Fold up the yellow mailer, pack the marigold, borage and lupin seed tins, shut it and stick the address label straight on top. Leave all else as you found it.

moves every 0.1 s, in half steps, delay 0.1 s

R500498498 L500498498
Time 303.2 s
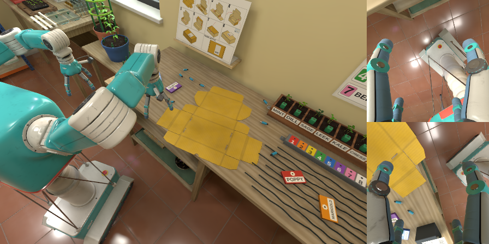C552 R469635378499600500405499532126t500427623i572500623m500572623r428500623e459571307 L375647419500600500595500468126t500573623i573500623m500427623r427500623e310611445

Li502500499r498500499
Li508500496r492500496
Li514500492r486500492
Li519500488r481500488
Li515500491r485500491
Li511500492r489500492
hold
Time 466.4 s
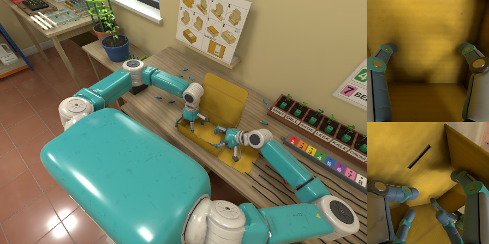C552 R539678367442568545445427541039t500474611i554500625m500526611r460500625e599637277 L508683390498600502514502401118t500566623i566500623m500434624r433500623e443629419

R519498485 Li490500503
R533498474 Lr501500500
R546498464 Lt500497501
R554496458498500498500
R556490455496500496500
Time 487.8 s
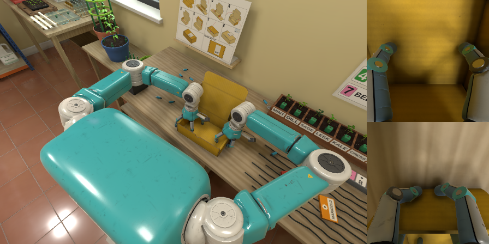C552 R550680364493600506401494486053t500478624i522500623m500545623r454500623e594617301 L507683390499600502515502401119t500566623i567500623m500434623r434500623e443629419

Rt500525486i469500480m500463489r537500489
Rt500530479i461500469m500454479r547500479 Lt500497501
Rt500525482i466500472m500467484r534500484 Li492500502
R496494504i466500472m500472487r528499487
R492490506t500520487i469500475m500480489r521500489
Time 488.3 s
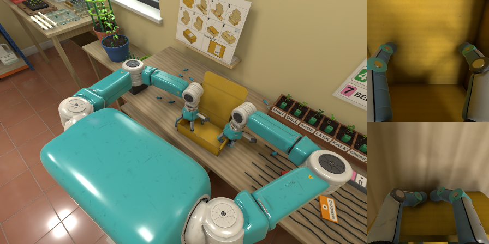C552 R552681364494600505401494486010t500493617i510500618m500517616r482500616e594617301 L507683390498600502515502401119t500566623i566500623m500434623r434500623e443629419

R494488506
R494488504i469500474m500479488r521500488 Lr501500500
R494488504i469500472r522500486
hold
R496488504 Li492500502
hold
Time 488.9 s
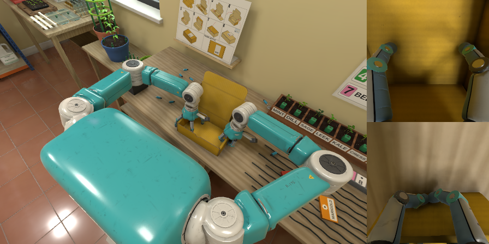C552 R552680364493600505401494486010t500493619i509500619m500517618r483500618e594617301 L507683390499600502515502401119t500566623i566500623m500434623r434500623e443629419

Lm500501500
Li491500501r501500501
hold
L498512496
Rt500520484i469500472m500478485 L498508496
L498500496
L498488496i493500502
R494492502 L498472498
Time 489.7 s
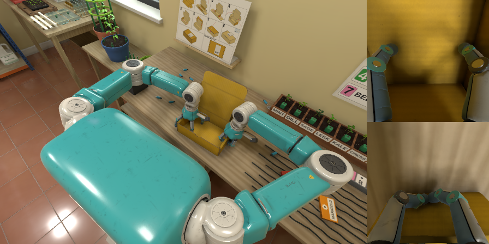C552 R552680364493600505401494486010t500493618i509500619m500517618r482500618e594616301 L507683390498600502515502401118t500565624i563500623m500434623r434500623e443629419

L498458500t500501499r502500500
R496498500t500518487i471500476m500481488r519500488 L496448502t500502499i504500499r501500500
R498502500t500513492i478500484m500489494r511500494 L494442504i507500499r499500500
R498504498 L494438504500502500500
R498502498t500513491 L496436504m500499500
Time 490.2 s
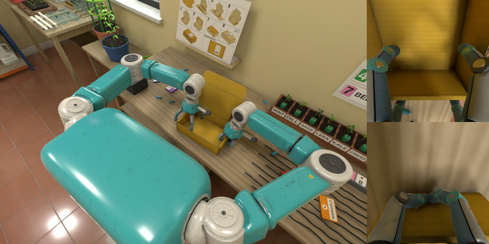C552 R551680364493600505401494486010t500493619i509500619m500518618r482500618e594616301 L506670391496600503515503401118t500566623i563500624m500434623r435500624e444622419

R500500498i480500485m500487493 L496444504
R500500498 L496460502
L498476502
Rm499487493 L498490500m500501500
hold
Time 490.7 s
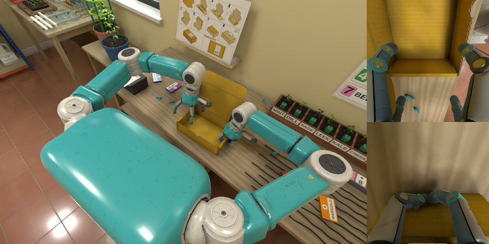C552 R551680364493600506401494486011t500494619i508500619m500518618r482500618e594617301 L506660392496600503514503401119t500566623i565500624m500434623r434500624e443615420

Rt500514490i478501484m499485492r514501492
Rt500513491i479501485m499486493r513501493 L500498498
Rt500515489i477501482m499483490r516501491 L502496496t500495500i496500499m500505500r504500499
Rt500518486i474501478m499480487r520501488 L502494490498500496500
Rt500520484i471501474m499476484r523501485 L505490480496498492500i496500500m500505500r504500500
Ri471501474m499476484r523501485 L507484472493496488500t500498500i495500500m500505500r505500500
Ri471501474m499476484r523501485 L512480467491494486500t500498500i494500500m500505500r505500500
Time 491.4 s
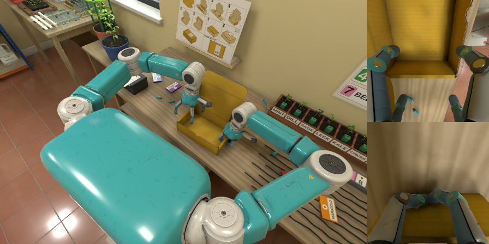C552 R551680364493600506401494486010t500494619i508500619m500518618r482500618e594617301 L506659390499600501515502401109t500561623i562500623m500439623r438500623e443615420

Ri471501475m499476484r523501485 L512482465491492486500t500498500m500505500r505500500
R498500500 L512482463491494484500t500497500i495500500m500505500r505500500
Ri471501475m499476484r523501485 L512480463491494484500t500497500i494500500m500505500r505500500
Ri471501475m499476484r523501485 L516484465491492484500t500497500i494500500m500505500r505500500
Ri471501475m499476484r523501485 L522488463489490481500t500496500i494500500m500505500r505500500
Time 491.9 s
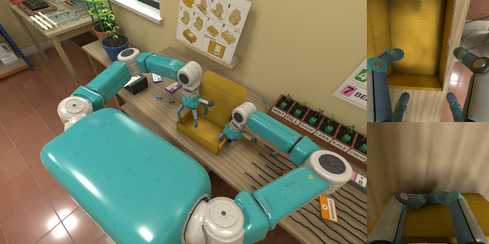C552 R551680364493600506401494486010t500494619i508500619m500518618r482500618e594617301 L511654379515599492520489403097t500557623i553500623m500447623r446500623e443616420

Ri471501475m498476484r523502485 L526492463489488481500t500496500i494500500m500505500r505500500
Ri471501475m498476484r523502485 L528496465491488480500t500496500i495500500m500505500r505500500
Ri471501475m498476484r523502485 L532500465489486477500t500496500i495500500m500505500r505500500
Ri471502475m498476484r523502485 L534502464487486477500t500496500i495500500m500505500r505500500
Ri471502475m498476484r523502485 L534500464489486479500t500496500i495500500m500505500r505500500
